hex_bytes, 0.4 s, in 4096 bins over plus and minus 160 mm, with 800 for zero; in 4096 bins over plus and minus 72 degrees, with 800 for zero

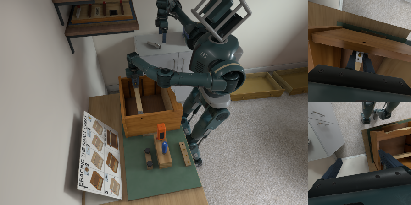R 52 633 1154, 1 100 0, 18 0 -98, 110. L -130 879 967, 1 100 -1, 98 -1 18, 20. Base. Camera 1850, 0 75 67, 100 0 0

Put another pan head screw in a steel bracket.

80080080080080080000074D842662800800800D23800800800
